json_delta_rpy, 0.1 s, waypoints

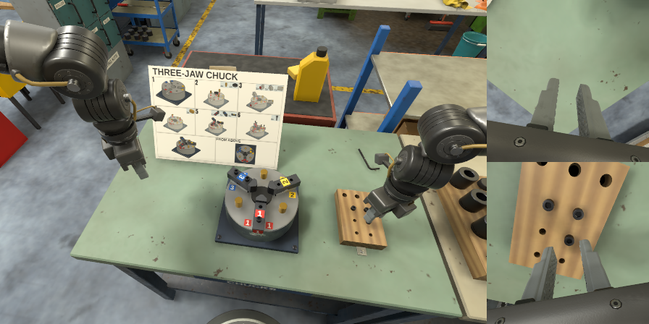R 399 -343 76, 0 0 -100, 37 -93 0, 28. L 479 250 172, 0 0 -100, -90 -44 0, 22. Base. Camera 126 0 648, 62 0 -78, -1 -100 0

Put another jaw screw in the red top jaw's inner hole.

{"right": {"position": {"x": 0.3, "y": -1.4, "z": -14.9}, "rotation": {"roll": 0.0, "pitch": 0.0, "yaw": 0.5}}, "left": {"position": {"x": -0.2, "y": -0.6, "z": -0.4}, "rotation": {"roll": 0.2, "pitch": 0.0, "yaw": -0.2}}, "base": {"forward": 0.4, "left": 0.0, "turn_left": 0.0}}
